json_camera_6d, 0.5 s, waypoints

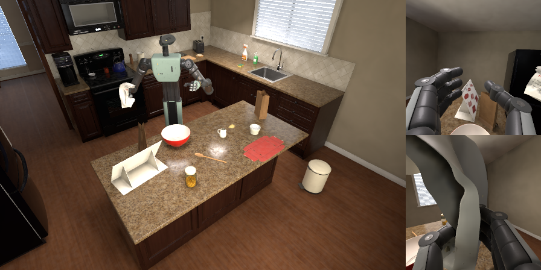R -708 -343 2151, 23 43 -87, -97 14 -19, 2, tips 0 -22 144, 23 -4 145, 0 -3 145, -23 -3 145. L -128 -424 2051, -54 30 -78, -83 -34 44, 40, tips 0 29 145, 23 -28 146, 0 -28 147, -23 -28 146. Base. Camera 2303, 0 -81 -59
{"right": {"position": [-0.708, -0.343, 2.151], "rotation": [-0.041, -0.892, -0.450, -0.972, 0.141, -0.190], "gripper": 0.002, "thumb": [0.000, -0.022, 0.144], "index": [0.023, -0.004, 0.145], "middle": [0.000, -0.003, 0.145], "ring": [-0.023, -0.003, 0.145]}, "left": {"position": [-0.128, -0.424, 2.051], "rotation": [0.135, -0.888, -0.439, -0.829, -0.344, 0.442], "gripper": 0.040, "thumb": [0.000, 0.029, 0.145], "index": [0.023, -0.028, 0.146], "middle": [0.000, -0.028, 0.147], "ring": [-0.023, -0.028, 0.146]}, "base": [0.000, 0.000, 0.000]}

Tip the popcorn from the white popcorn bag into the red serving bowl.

{"right": {"position": [-0.707, -0.343, 2.151], "rotation": [-0.039, -0.893, -0.448, -0.971, 0.139, -0.194], "gripper": 0.000, "thumb": [0.000, -0.012, 0.140], "index": [0.023, -0.008, 0.143], "middle": [0.000, -0.009, 0.143], "ring": [-0.023, -0.007, 0.143]}, "left": {"position": [-0.128, -0.424, 2.051], "rotation": [0.136, -0.888, -0.439, -0.829, -0.344, 0.441], "gripper": 0.040, "thumb": [0.000, 0.029, 0.145], "index": [0.023, -0.027, 0.147], "middle": [0.000, -0.028, 0.147], "ring": [-0.023, -0.028, 0.146]}, "base": [0.000, 0.000, 0.001]}
